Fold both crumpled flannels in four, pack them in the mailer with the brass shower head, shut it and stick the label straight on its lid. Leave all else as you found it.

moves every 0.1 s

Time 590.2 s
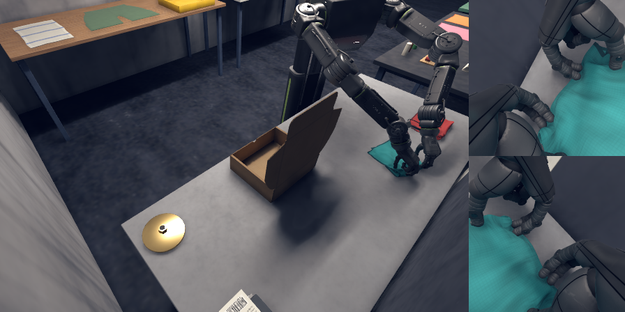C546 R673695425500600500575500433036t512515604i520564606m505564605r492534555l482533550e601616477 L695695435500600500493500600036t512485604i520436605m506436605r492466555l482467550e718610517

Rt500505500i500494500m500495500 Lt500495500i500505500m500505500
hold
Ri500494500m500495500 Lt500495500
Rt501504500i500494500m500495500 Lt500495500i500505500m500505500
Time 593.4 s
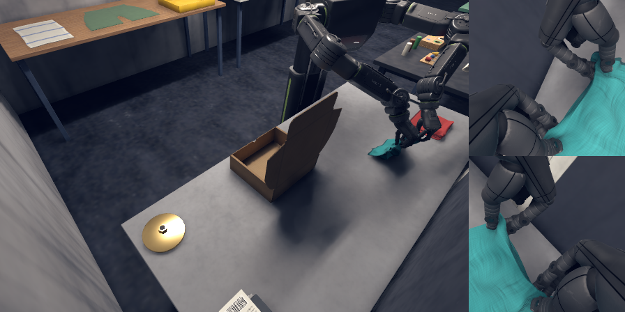C546 R666672437501600499574499433003t512527605i521541605m506543606r492535547l482535543e581596470 L688672447500600499492501600003t513470605i522456606m505453605r492465548l482466543e729595524

R474447535r500501500e464462501 L477447531501501500500e510468511
R474449536r500501500 L476449533501503500500r500499499e508470511
R472452538501501501500 L475452535501505500500e506470511
R471455541 L474456538501508500500e507473513
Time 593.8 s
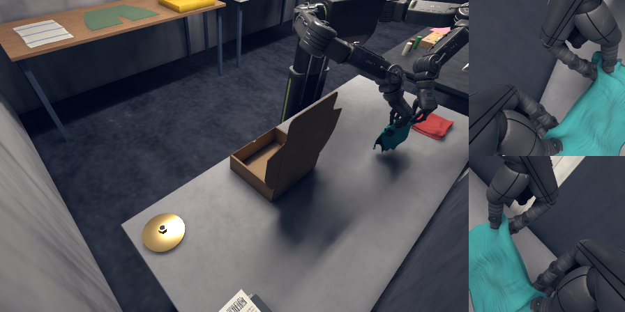C546 R657654449501600499574499433003t512527605i520541605m506543606r492536547l482535542e570584470 L679654458500600500496500600003t513470605i522456606m505453605r491464547l482465543e732585528

R470458544 L472459540500510500500e506474513
R469461546500502501500 L471461543500512500500
R468463547 L470463544501514500500
R468464548500502501500 L470464545501514500500m500508497
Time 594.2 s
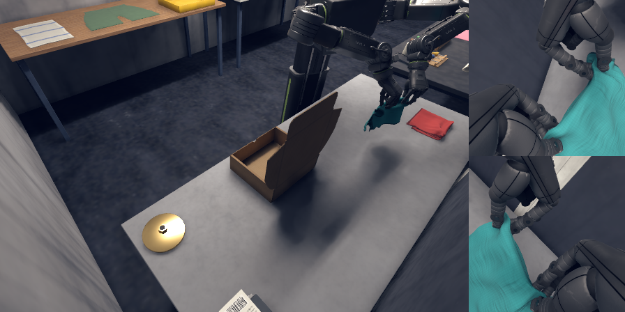C546 R647642463501600499573499431003t512527605i521542605m506543606r492536547l482535542e559576473 L670642471500600499508501600003t513470605i522456606m505453605r492464547l482465542e734577532

R473470540 L476471538501512500500
R482481527501501500500 L484481525501508500500
R491491513 Lt501483494i496510496
hold
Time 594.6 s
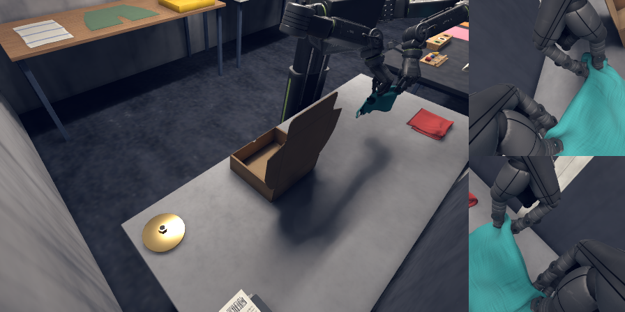C546 R641636471501600500572499431003t512527605i521542605m506543606r492536547l482535542e552572476 L665636478500600500517500599003t514471605i522456606m506454606r492464547l482465542e735573535

hold
R499499501500500501500
hold
hold
